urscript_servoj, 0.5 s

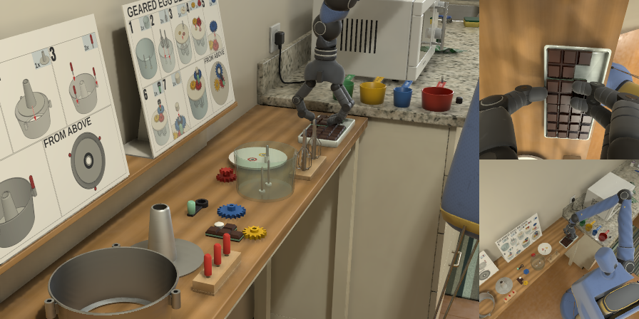R joints 130 18 -128 119 -52 21 -17, 645 -30 27, 2 1 -100, -92 -39 -2, 38, tips 0 -31 159, 15 30 160, -15 30 160. Torso joints 554. Base. Camera -508 1444 638, 66 -66 -36, -71 -71 0
servoj([2.2616, 0.3200, -2.2273, 2.0816, -0.9045, 0.3646, -0.2937])
rq_move(191)
set_thumb([0.000, -0.031, 0.159])
set_index([0.015, 0.030, 0.160])
set_middle([-0.015, 0.030, 0.160])
set_torso([0.554])
set_base([0.000, 0.000, 0.0000])

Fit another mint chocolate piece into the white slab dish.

rq_move(179)
set_thumb([0.000, -0.034, 0.159])
set_index([0.015, 0.033, 0.160])
set_middle([-0.015, 0.033, 0.160])
